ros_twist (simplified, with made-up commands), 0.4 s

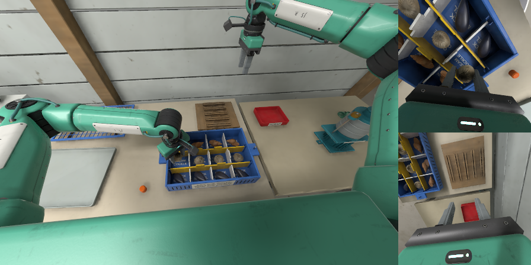R 677 -246 303, 1 0 -100, 100 1 1, 50. L 397 59 77, 0 1 -100, -62 79 0, 42. Base. Camera 128 -7 580, 61 -6 -79, -9 -100 0

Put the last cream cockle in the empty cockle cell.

right_twist: {linear: {x: 0.000, y: 0.001, z: 0.000}, angular: {x: 0.00, y: 0.00, z: 0.00}}
right_gripper: {position: 0.050}
left_twist: {linear: {x: -0.001, y: 0.000, z: -0.107}, angular: {x: 0.00, y: 0.00, z: 0.00}}
left_gripper: {position: 0.037}
cmd_vel: {linear: {x: 0.000, y: 0.000}, angular: {z: 0.000}}
